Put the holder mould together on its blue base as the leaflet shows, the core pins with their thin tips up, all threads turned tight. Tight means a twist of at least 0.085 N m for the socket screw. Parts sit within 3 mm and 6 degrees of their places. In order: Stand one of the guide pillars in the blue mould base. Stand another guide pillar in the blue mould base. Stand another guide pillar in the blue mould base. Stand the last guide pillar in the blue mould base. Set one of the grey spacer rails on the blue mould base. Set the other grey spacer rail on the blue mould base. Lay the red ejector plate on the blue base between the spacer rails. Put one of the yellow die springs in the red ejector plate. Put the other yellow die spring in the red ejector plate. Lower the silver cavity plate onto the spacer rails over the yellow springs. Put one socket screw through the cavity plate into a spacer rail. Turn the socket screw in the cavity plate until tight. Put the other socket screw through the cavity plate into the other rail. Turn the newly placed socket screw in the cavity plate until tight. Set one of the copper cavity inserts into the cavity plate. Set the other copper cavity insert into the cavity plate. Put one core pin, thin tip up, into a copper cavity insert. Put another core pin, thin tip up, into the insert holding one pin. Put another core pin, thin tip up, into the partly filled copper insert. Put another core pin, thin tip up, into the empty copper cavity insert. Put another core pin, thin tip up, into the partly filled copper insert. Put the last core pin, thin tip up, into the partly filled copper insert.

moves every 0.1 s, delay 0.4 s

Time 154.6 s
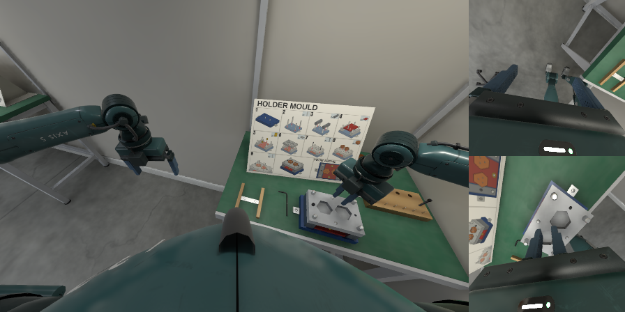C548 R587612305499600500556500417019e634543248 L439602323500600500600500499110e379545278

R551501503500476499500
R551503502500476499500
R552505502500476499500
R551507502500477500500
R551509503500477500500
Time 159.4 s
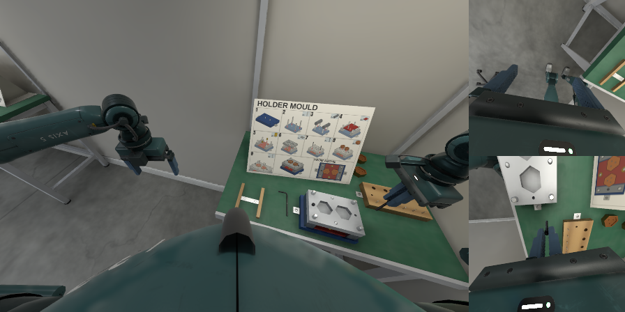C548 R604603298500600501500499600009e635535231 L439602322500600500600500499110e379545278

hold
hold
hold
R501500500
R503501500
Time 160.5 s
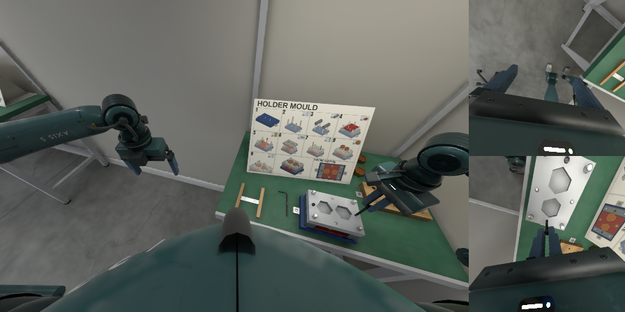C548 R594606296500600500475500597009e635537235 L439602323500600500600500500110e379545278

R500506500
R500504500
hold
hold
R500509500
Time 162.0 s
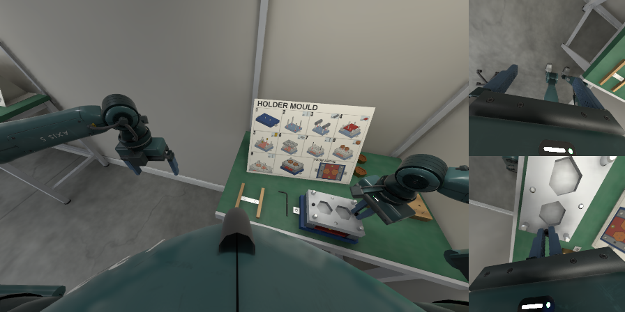C548 R594620296500600501475499597009e635540238 L439602323500600500600500500110e379545278

R500502500500555500500
R500502500500555500500
R500502500500555501500
R500502500500555501500
R500502500499555500500
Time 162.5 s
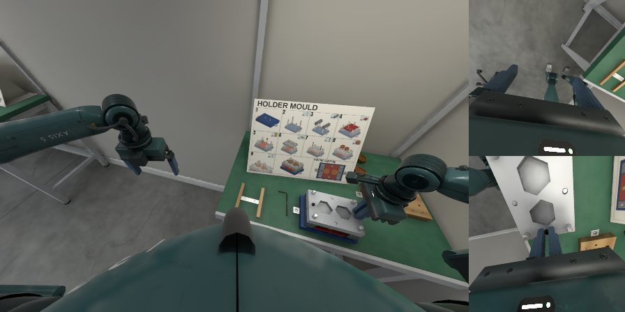C548 R594620296500600501544499590009e635540238 L439602323500600500600500500110e379545278

R501502500499555500500
R501502501500555500500
R501502501500555500500
R501502501500555500500
R501502501500555500500
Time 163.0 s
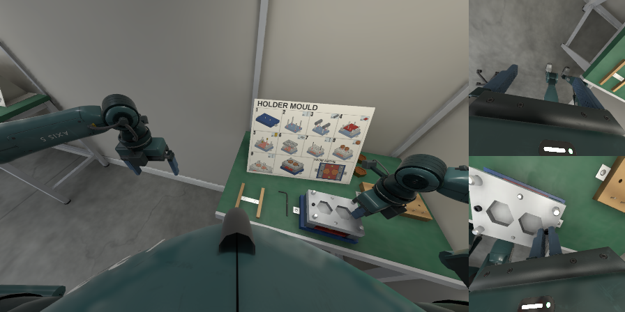C548 R594620296500600500599500510009e635540238 L439602323500600500600500500110e379545278

R501502500500555500500
R501502500500555500500
R502502500500555500500
R502502500500556500500
R502502500500556500500
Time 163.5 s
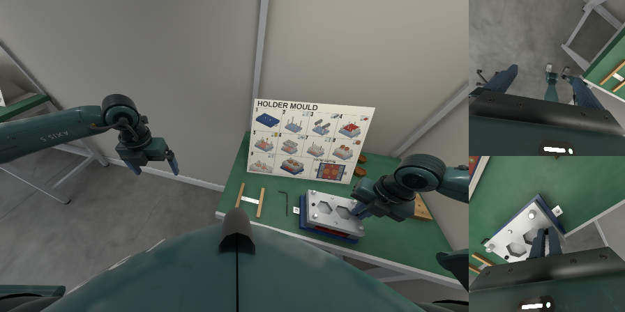C548 R594620296500600500562500422009e635541238 L439602323500600500600500499110e379545278

R502502500500555500500
R502502500500551500500
R502502500499532499500
R502502499499513499500
hold
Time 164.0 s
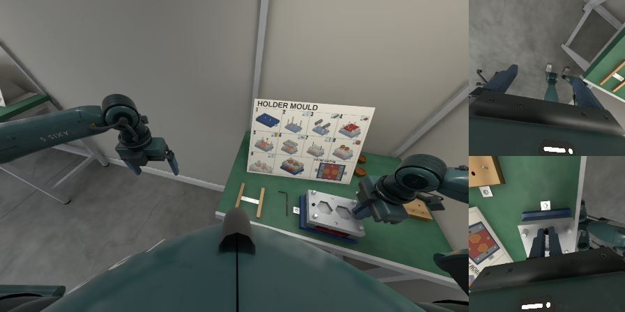C548 R594620296499600501476500403009e635540238 L439602323500600500600500500110e379545278

hold
R500500500500500500500
hold
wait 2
R500500500500500500510
R500500500500500500507
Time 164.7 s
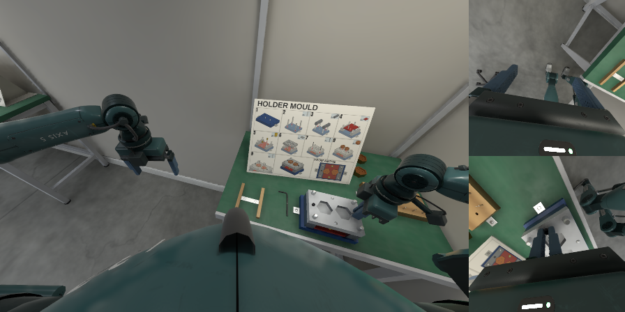C548 R594620296500600500441500419009e635541238 L439602322500600500600500500110e379545278

hold
hold
R500500500500499500500
R501500500500480500500
R501500500500457499500
R501500500500444499500
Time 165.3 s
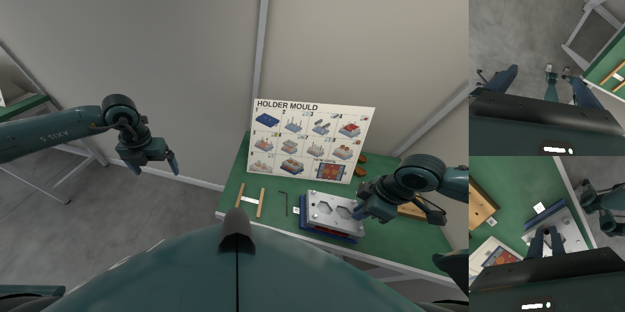C548 R594620296500600500441500419016e635541238 L439602323500600500600500500110e379545278

R500500500500441500500
R500500500500440500500
R500500500500440500500
R500500500500440499500
R500500500500440499500
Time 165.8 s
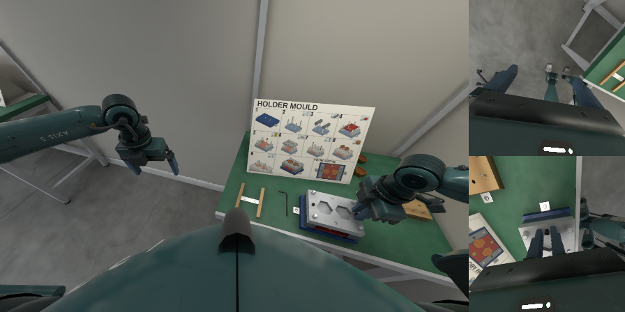C548 R594620296500600500501500400016e635541238 L439602323500600500600500500110e379545278

R500500500500440500500
R500501500500440500500
R500501500500440499500
R500500500500439499500
R500500500499440500500
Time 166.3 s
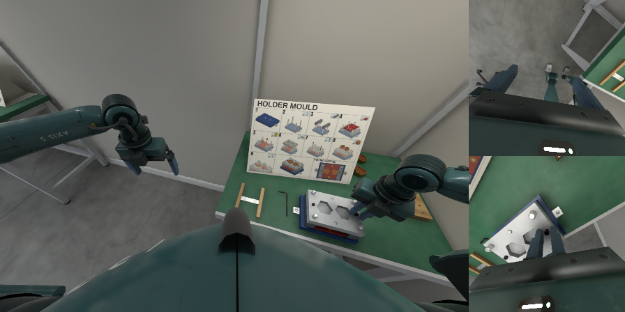C548 R594620296501600501590500456016e635540238 L439602323500600500600500500110e379545278

R500500500499440500500
R500500500500440499500
R500500500500440499500
R500500500500440500500
R500500500500440500500
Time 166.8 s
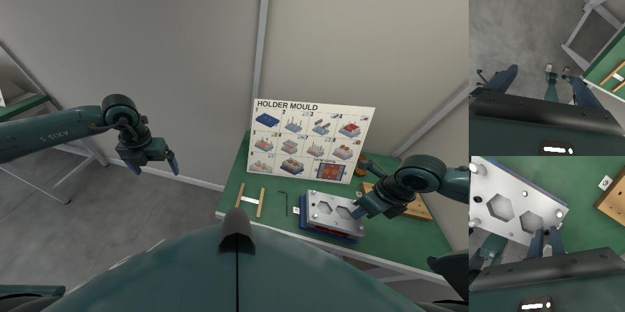C548 R594620296500600500579500561016e635541238 L439602323500600500600500500110e379545278

R500500500500440499500
R500500500500440499500
R500500500500440500500
R500500500500440500500
R500500500500440500500
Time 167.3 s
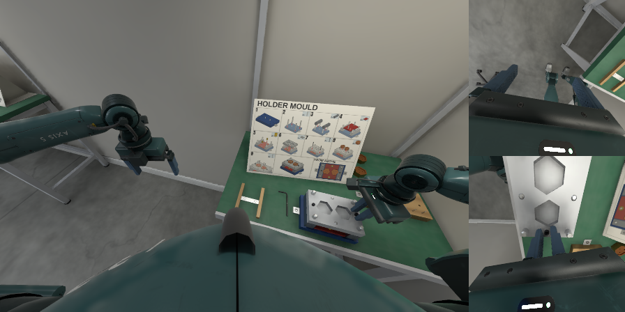C548 R594620296500600501480499598016e635541238 L439602323500600500600500500110e379545278

R500500500500440499500
R500500500500440499500
R500500500500441500484
R500500500500460500500
R501500500500484500500
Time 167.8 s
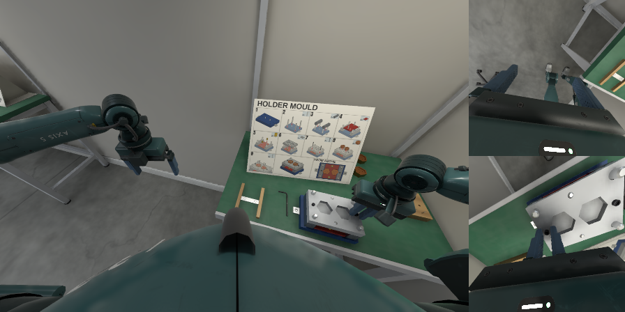C548 R594620296500600501403500526016e635541238 L439602323500600500600500500110e379545278

hold
R500500500500502500500
R500500500500520500500
R500500500500543500500
R500500500500557500500
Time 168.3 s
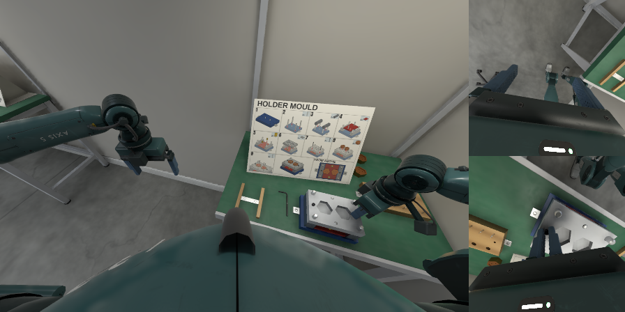C548 R594620296500600501409500458009e635540238 L439602323500600500600500500110e379545278

R500500500500559500500
R500500500500560501500
R500500500500560501500
R500500500500560500500
R500500500500560500500
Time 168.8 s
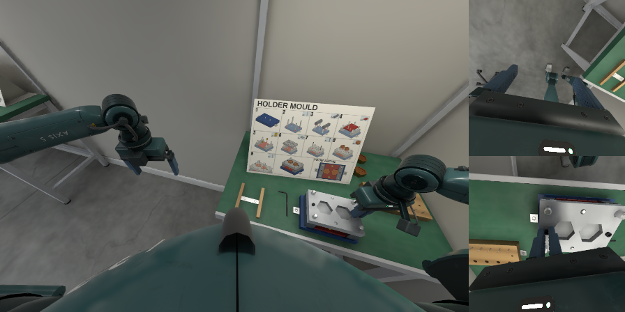C548 R594620296501600501402500521009e635541238 L439602322500600500600500500110e379545278

R500500500500560501500
R500500500500560501500
R500500500500561500500
R500500500500560500500
R500500500500560500500
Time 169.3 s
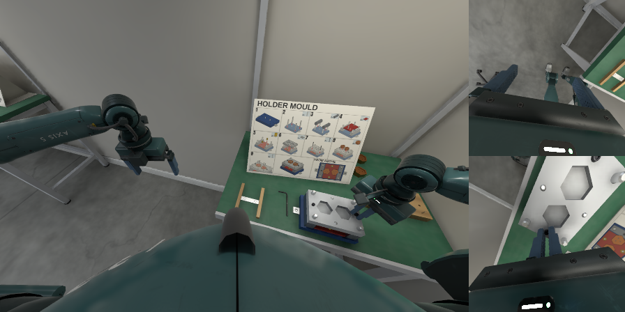C548 R594620296500600501475500597009e635541238 L439602323500600500600500500110e379545278

R500500500500560500500
R500500500501560500500
R500500500501560501500
R500500500500560501500
R500500500500560501500
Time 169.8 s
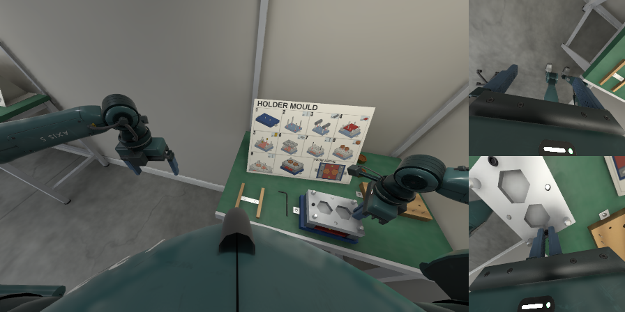C548 R594620296501600500568499573009e635541238 L439602323500600500600500500110e379545278

R500500501500560500500
R500500501500560500500
R500500500500560500500
R500500500501560500500
R500500500501560501500
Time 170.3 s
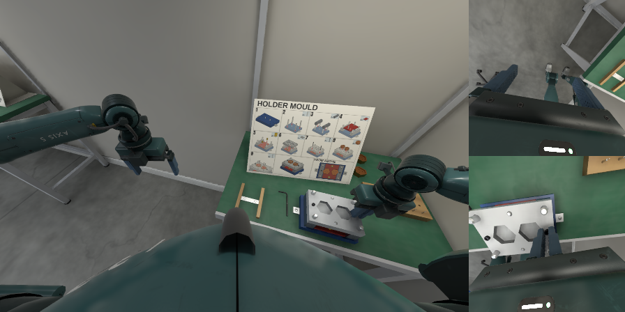C548 R594620296500600501592500461009e635541238 L439602322500600500600500500110e379545278

R500500500501561501500
R501500500500561500500
R501500500500559500500
R500500500500540500500
R500500500500516500500
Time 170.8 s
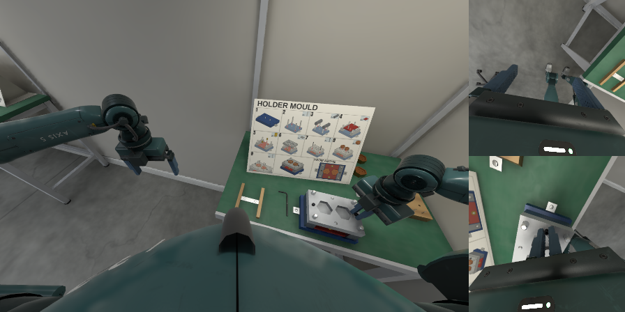C548 R594620296500600501506501400009e635541238 L439602323500600500600500500110e379545278

hold
hold
R500500500500500500510
R500500500500500500507
hold
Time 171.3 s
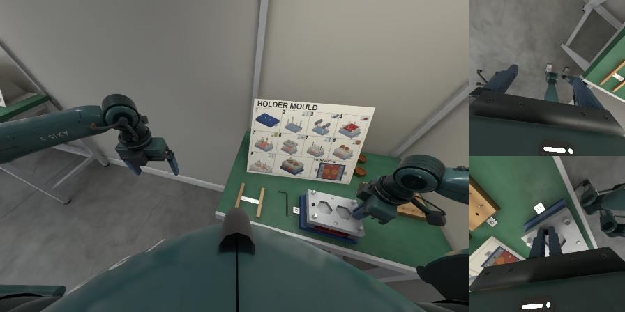C548 R594620296500600501441501420009e635541238 L439602323500600500600500500110e379545278

hold
R500500500500491500500
R500500500500468500500
R500499500500449500500
R500499500500441500500
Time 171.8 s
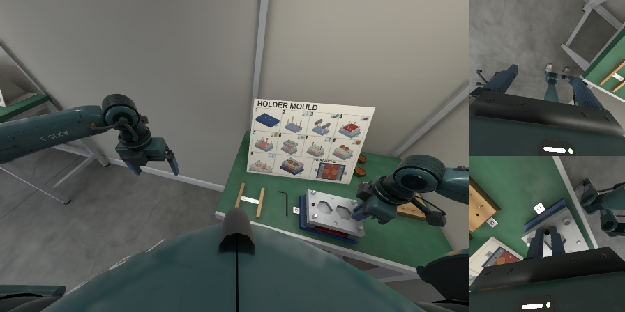C548 R594620296500600501441501420016e635541238 L439602323500600500600500500110e379545278

R500500500500440500500
R500500500500439499500
R500500500500439499500
R500500500500440500500
R500500500500440500500
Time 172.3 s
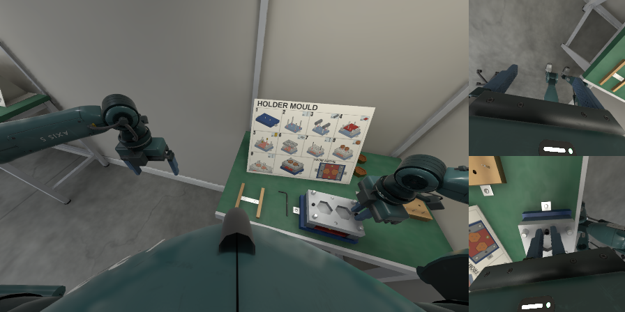C548 R594620296500600501511501401016e635541238 L439602323500600500600500500110e379545278

R500500500500440499500
R500500500500440499500
R500500500500440499500
R500500500500440499500
R500500500500439499500
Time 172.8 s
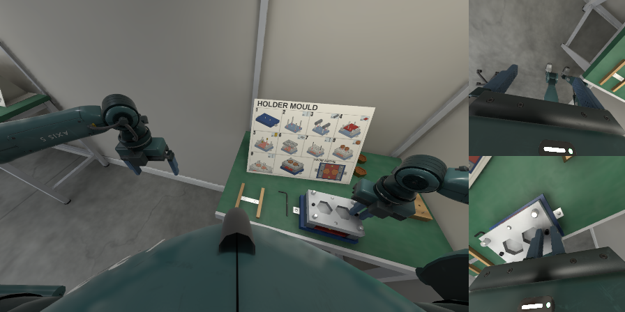C548 R594620296500600501594500467016e635540238 L439602323500600500600500500110e379545278

R500500500499439500500
R500500500499440500500
R500500500500440499500
R500500500501440499500
R500500500500439499500
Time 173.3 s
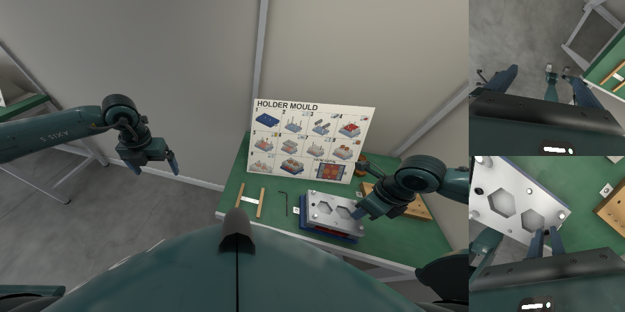C548 R594620296500600501572499570016e635541238 L439602323500600500600500500110e379545278

R500500500500440499500
R500500500500440500500
R500500500500440500500
R500500500500440499500
R500500500500440499500
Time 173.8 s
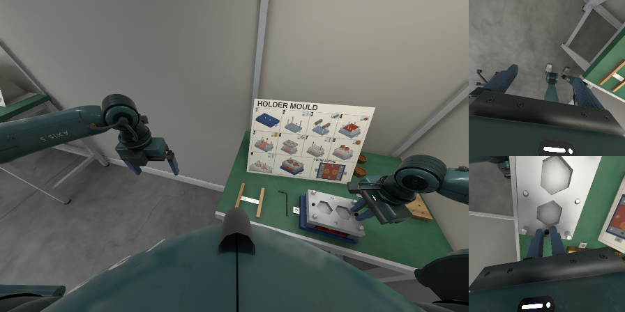C548 R594620296501600501469499595016e635541238 L439602323500600500600500500110e379545278

R500500500500439499500
R500500500500439500500
R500500500500449500484
R501500500500472500500
hold
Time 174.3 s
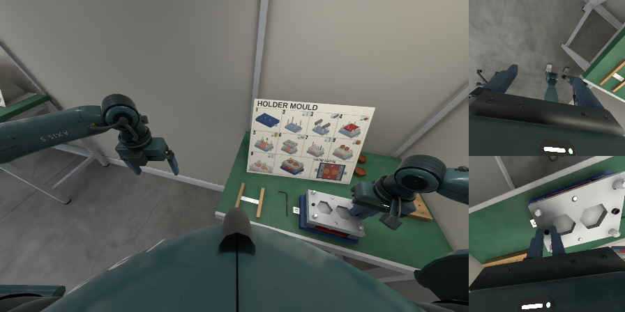C548 R594620296500600501401500514016e635541238 L439602322500600500600500500110e379545278

R500500500
R500500500500510500500
R500500500500532500500
R500500500500551500500
R500500500500559500500
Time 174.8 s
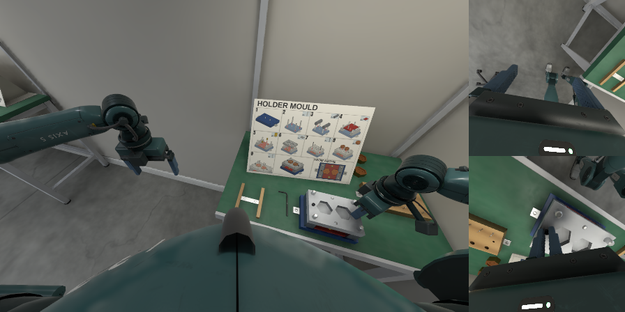C548 R594620296500600501410500457009e635540238 L439602323500600500600500500110e379545278

R500500500500560501500
R500500500500560501500
R500500500500560501500
R500500500500560500500
R500500500500560500500
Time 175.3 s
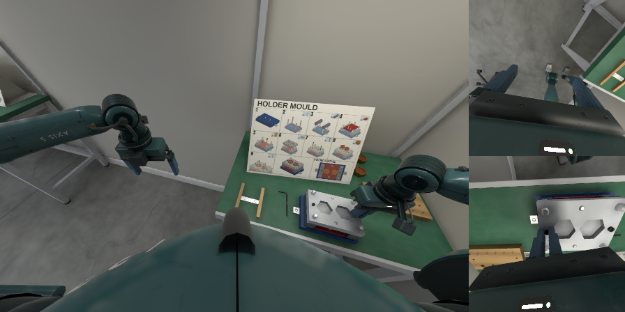C548 R594620296500600501402500520009e635541238 L439602323500600500600500500110e379545278

R500500500500560501500
R500500500500560501500
R500500500500560501500
R500500500500560500500
R500500500500560500500
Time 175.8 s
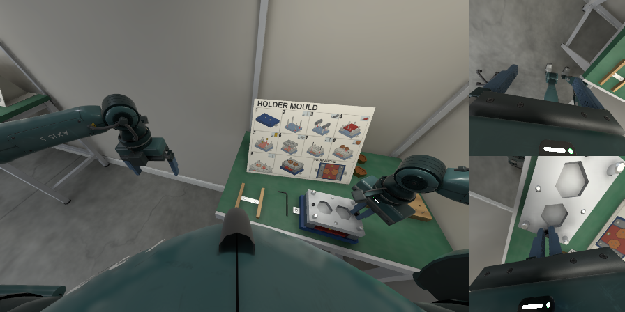C548 R594620296500600501485499599009e635541238 L439602322500600500600500500110e379545278

R500500500500560501500
R500500500500560501500
R500500500500560501500
R500500500500560501500
R500500500500560501500
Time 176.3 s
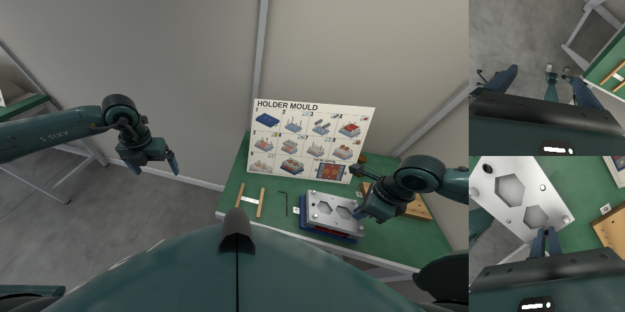C548 R594620296501600501582499557009e635541238 L439602322500600500600500500110e379545278

R500500500500560501500
R500500500500560500500
R500500500500561500500
R500500500500560501500
R500500500501560501500
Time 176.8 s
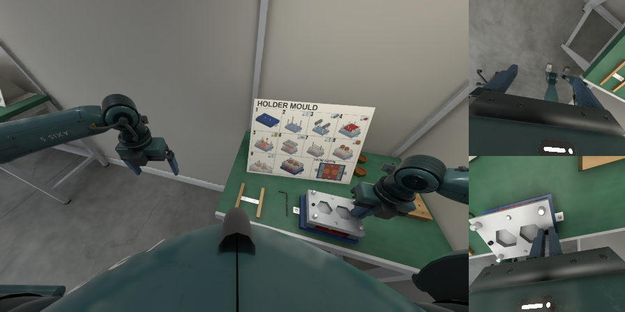C548 R594620296500600501588500452009e635541238 L439602323500600500600500500110e379545278

R500500500500560500500
R500500500500560500500
R500500500500551501500
R500500500500529501500
R500500500500509500500
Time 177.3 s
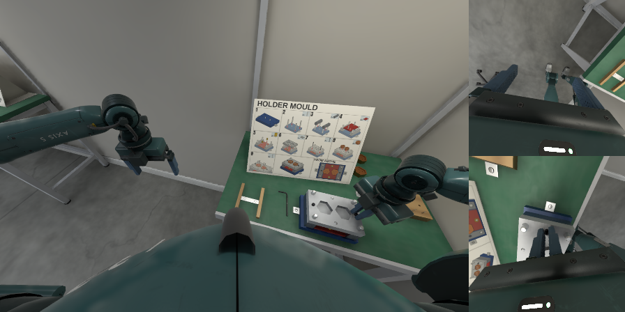C548 R594620296500600501496501400009e635541238 L439602323500600500600500500110e379545278

hold
hold
R500500500500500500510
R500500500500500500507
hold
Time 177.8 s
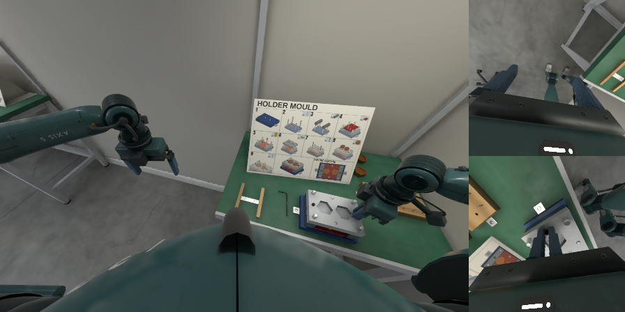C548 R594620296500600501441501419009e635541238 L439602323500600500600500500110e379545278

hold
R500500500500491500500
R500500500500468499500
R500500500500448499500
R500500500500441500500
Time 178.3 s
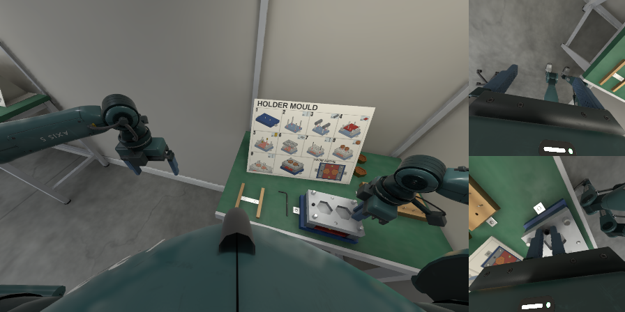C548 R594620296500600501442501419016e635541238 L439602323500600500600500500110e379545278

R500500500500440500500
R500500500500440499500
R500500500500440499500
R500500501500440500500
R500500501500440500500
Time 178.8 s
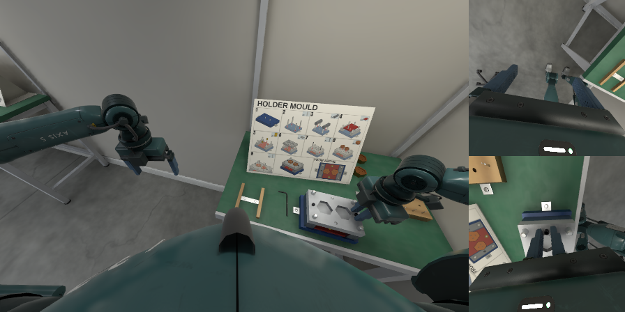C548 R594620296500600501512501401016e635541238 L439602323500600500600500500110e379545278

R500500500500440499500
R500500499500439499500
R500500500500440499500
R500500500500440499500
R500500500500440499500
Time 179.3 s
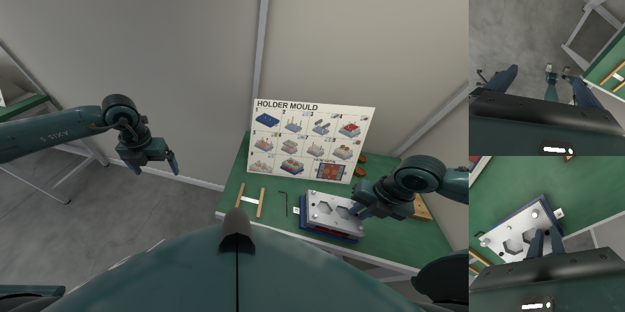C548 R594620296500600501594500467016e635541238 L439602323500600500600500500110e379545278

R500500500500440499500
R500500500499440499500
R500500500499440499500
R500500500500440499500
R500500500500440500500
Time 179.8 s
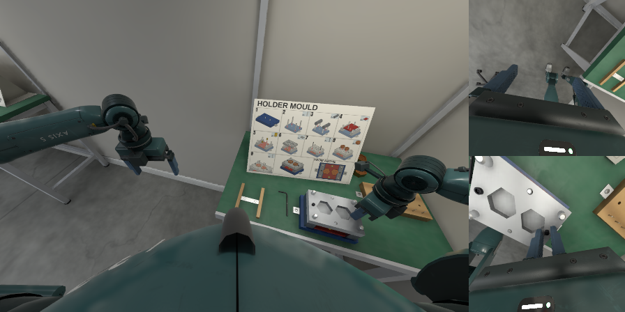C548 R594620296500600502571499570016e635541238 L439602323500600500600500500110e379545278

R500500500500440500500
R500500500500440499500
R501500500500440499500
R500500500500440499500
R500500500500440500500
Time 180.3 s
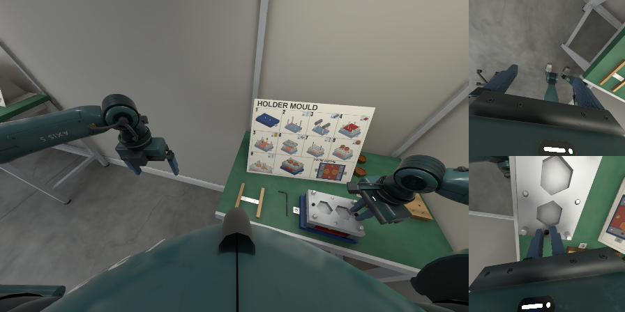C548 R594620296500600501479499598016e635541238 L439602323500600500600500500110e379545278

R500500500500440500500
R500500500500440499500
R500500500500449499484
R500500500500472500500
R500500500500491500500
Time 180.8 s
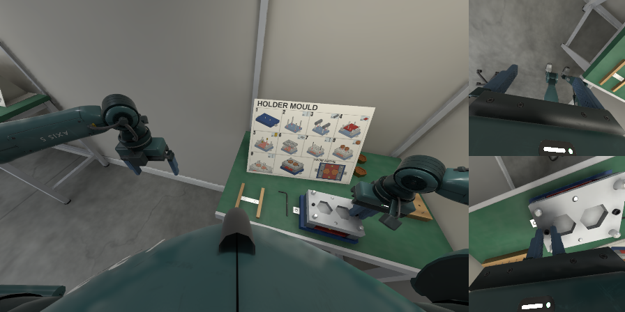C548 R594620296500600501401500514016e635541238 L439602323500600500600500500110e379545278

hold
R500500500500509500500
R500500500500533501500
R500500500500552501500
R500500500500559500500
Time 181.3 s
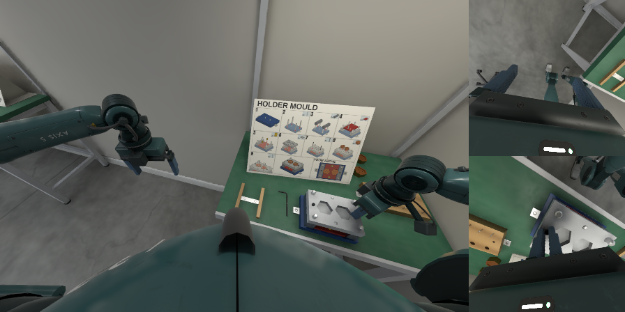C548 R594620296501600501410501457009e635541238 L439602323500600500600500500110e379545278

R500500500500559500500
R500500500500560501500
R500500500500560501500
R500500500500560501500
R500500500500560500500
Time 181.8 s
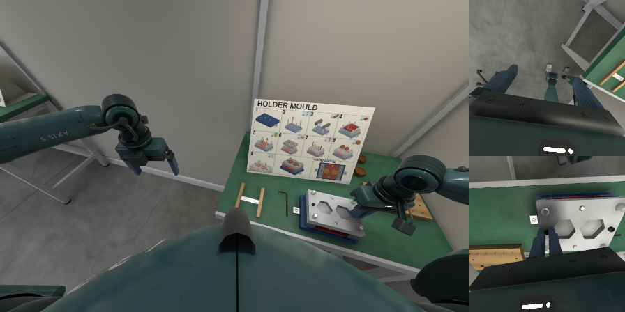C548 R594620296501600501405500530009e635541238 L439602323500600500600500499110e379545278

R500500500500560500500
R500500500500560501500
R500500500501560501500
R500500500501561501500
R500500500500560501500
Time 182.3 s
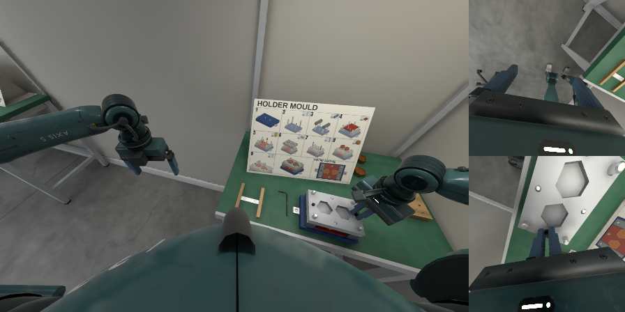C548 R594620296501600501484499599009e635541238 L439602323500600500600500500110e379545278

R500500501500560501500
R500500501500560501500
R500500501500560501500
R500500501500560501500
R500500501500560501500
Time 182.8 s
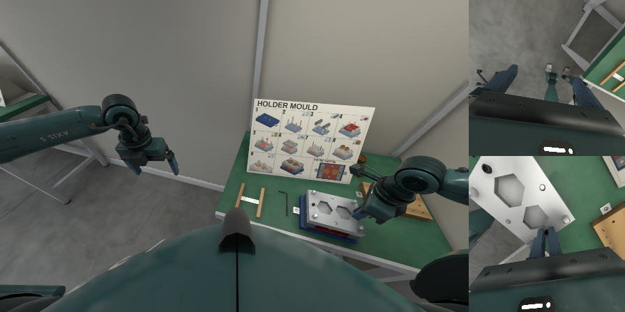C548 R594620296500600501575499566009e635540238 L439602323500600500600500500110e379545278

R500500501500560501500
R500500501500560500500
R500500501501560500500
R500500500501561500500
R500500500501560501500
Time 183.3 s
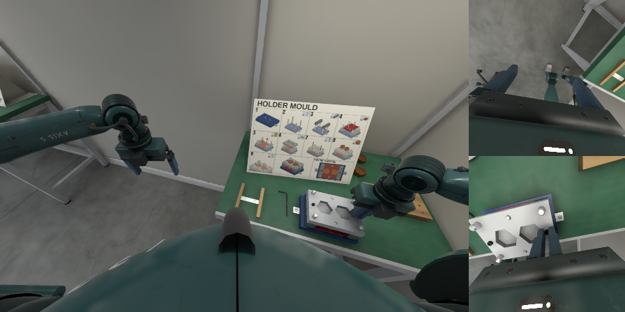C548 R594620296500600501588500452009e635541238 L439602323500600500600500500110e379545278

R500500500500560501500
R500500500500560501500
R500500500500551500500
R500500500500528500500
hold
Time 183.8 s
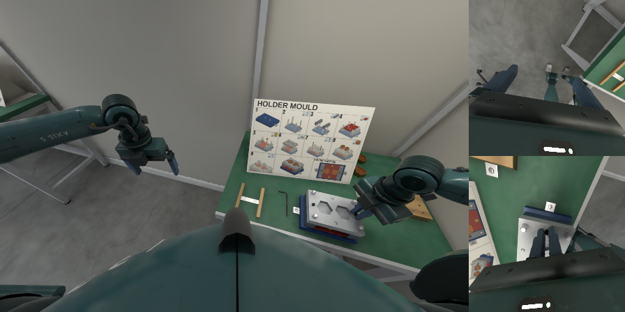C548 R594620296500600501496501400009e635541238 L439602323500600500600500499110e379545278

hold
R500500500500500500510
R500500500500500500507
hold
hold
